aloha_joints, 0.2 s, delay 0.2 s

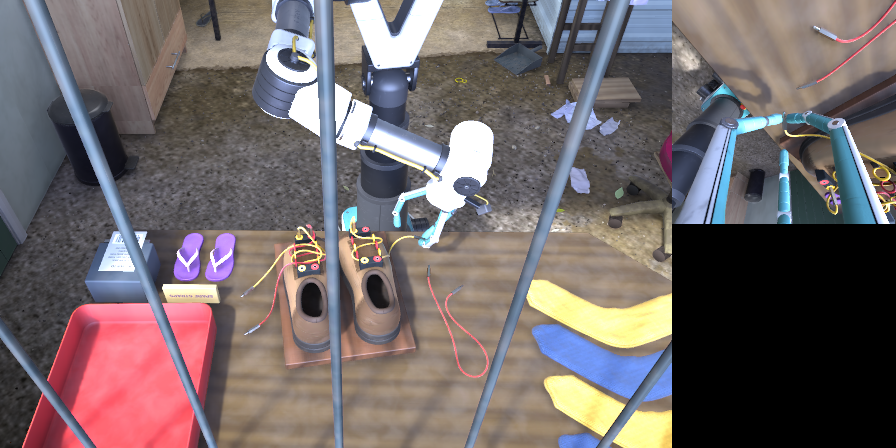R joints 90 16 -112 87 -85 82 -42, 438 -10 858, -15 -20 -97, 39 -91 12, 39, tips 0 -8 200, 8 5 199, -52 30 200. Torso joints 398. Base. Camera 1298 -304 1835, -69 8 -72, 14 99 -2
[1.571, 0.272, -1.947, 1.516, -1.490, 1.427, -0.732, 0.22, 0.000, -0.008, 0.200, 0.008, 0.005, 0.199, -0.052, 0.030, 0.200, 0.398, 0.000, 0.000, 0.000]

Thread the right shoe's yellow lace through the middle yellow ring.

[1.508, 0.255, -1.971, 1.470, -1.544, 1.364, -0.740, 0.14, 0.000, -0.005, 0.199, 0.003, -0.002, 0.197, -0.053, 0.030, 0.199, 0.398, 0.000, 0.000, 0.000]
